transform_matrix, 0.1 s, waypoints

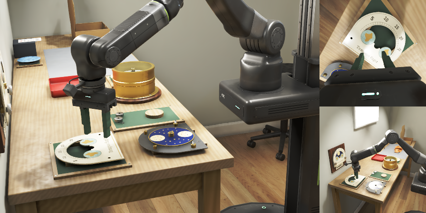R 679 266 69, 0 0 -100, 75 -67 0, 52. Base. Camera 803 1441 564, -23 -91 -35, -96 26 -4
matrix: 0.666 0.746 -0.002 0.679 0.746 -0.666 0.000 0.266 -0.002 -0.001 -1.000 0.069; gripper: 0.052
base: 0.000 0.000 0.000

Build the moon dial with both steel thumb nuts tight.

matrix: 0.266 0.964 -0.002 0.751 0.964 -0.266 -0.002 0.267 -0.003 -0.001 -1.000 0.067
